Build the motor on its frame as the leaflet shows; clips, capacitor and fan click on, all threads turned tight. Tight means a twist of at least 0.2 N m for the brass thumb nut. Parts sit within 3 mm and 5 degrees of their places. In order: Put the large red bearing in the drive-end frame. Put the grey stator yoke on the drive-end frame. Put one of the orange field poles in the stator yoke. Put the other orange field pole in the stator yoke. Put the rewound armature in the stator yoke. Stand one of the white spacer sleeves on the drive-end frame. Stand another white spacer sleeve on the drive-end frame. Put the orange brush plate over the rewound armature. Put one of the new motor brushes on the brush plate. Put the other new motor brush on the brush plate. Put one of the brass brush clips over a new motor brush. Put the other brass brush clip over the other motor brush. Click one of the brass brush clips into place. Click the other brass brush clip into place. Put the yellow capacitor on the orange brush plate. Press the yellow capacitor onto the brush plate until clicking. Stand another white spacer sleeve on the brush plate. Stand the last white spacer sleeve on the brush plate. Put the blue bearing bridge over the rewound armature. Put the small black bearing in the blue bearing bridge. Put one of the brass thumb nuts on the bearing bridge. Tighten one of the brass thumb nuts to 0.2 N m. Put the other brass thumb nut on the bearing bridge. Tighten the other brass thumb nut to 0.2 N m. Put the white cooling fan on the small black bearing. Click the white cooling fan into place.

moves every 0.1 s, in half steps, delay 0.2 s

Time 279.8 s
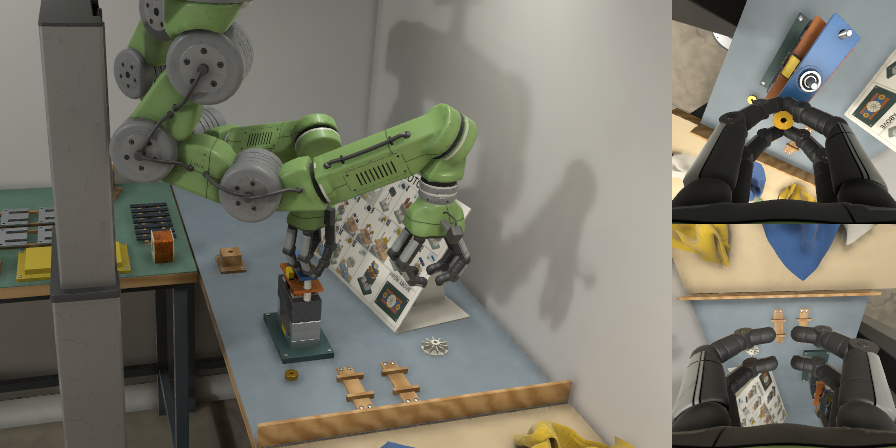C525 R548656544500600500405500470014t518485631i518515631m482515631r482485630e476620547 L500677590500600500586500551000t519504646i518494646m482495646r482505646e439629636

L499498504498624499500e498490503
L499498504500624500500
L498498503500622500500e501500498
L499498504500622500500
L499498504500624500500
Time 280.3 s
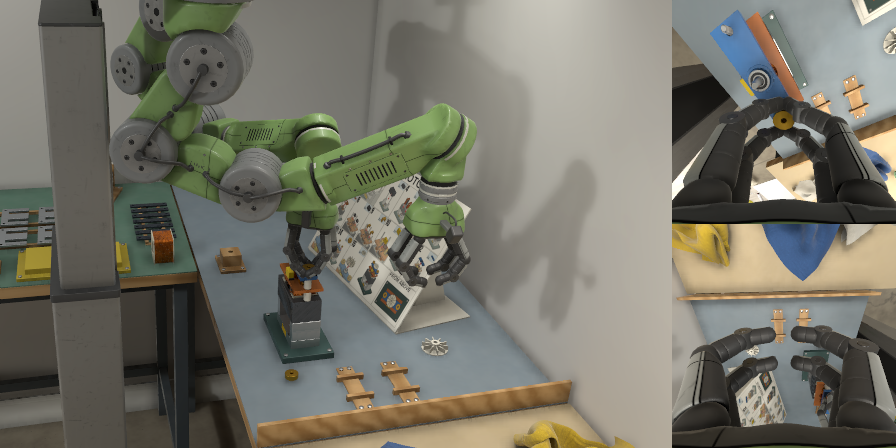C525 R548656543500600500405500470014t518485631i518515631m482515631r482485630e476620547 L500677590499600500584501446000t519504646i518494646m482495646r482505646e439626636

L499498504498624499500
L499498504498622499500
L499498502498622499500t499488494
L499496502500622500500t499493496i500512494m500513493r500486493
L499496502500614500500t499503499i500501498m500500498r500499498
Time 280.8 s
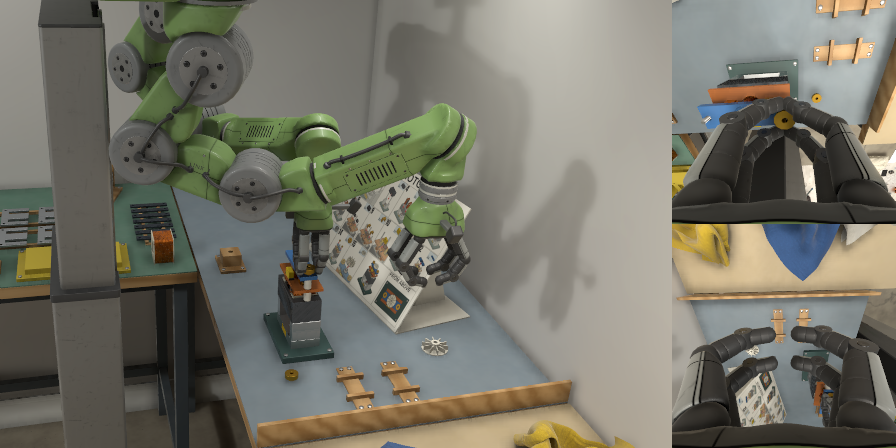C525 R548656544500600500405500470014t518485631i518515631m482515631r482485630e476620547 L500677591499600500500500400000t519504646i518494646m482495646r482506647e439622637

L499496502500574500500t500509501i500493500m500492500r500508500
L497496500498520499500t500509501i500492501m500491501r500508500
L496496502500456497500t500507501r500507500
L496496502501406498500
L497498500500382500500t500501500r500501500
